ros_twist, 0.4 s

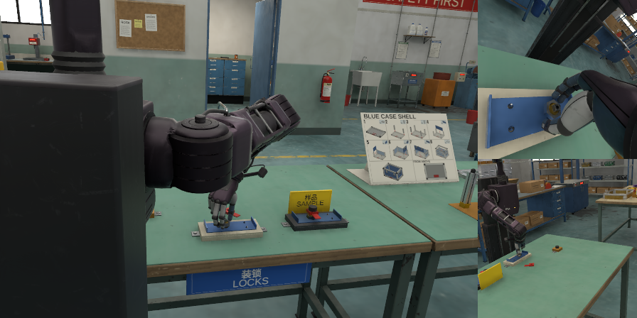R 469 -189 37, 0 -1 -100, -90 44 0, 37, tips 13 14 104, 20 64 105, 6 64 105, -9 34 56, -18 33 50. Base. Camera -447 -227 504, 95 1 -30, 3 -100 5

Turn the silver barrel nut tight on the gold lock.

twist: {linear: {x: 0.001, y: 0.000, z: 0.000}, angular: {x: 0.00, y: 0.00, z: -0.08}}
gripper: {position: 0.009}
thumb: {thumb_x: 0.000, thumb_y: 0.031, thumb_z: 0.000}
index: {index_x: 0.000, index_y: -0.029, index_z: 0.000}
middle: {middle_x: 0.000, middle_y: -0.027, middle_z: 0.000}
ring: {ring_x: 0.000, ring_y: 0.000, ring_z: 0.000}
little: {little_x: 0.000, little_y: 0.000, little_z: 0.000}
cmd_vel: {linear: {x: 0.000, y: 0.000}, angular: {z: 0.000}}
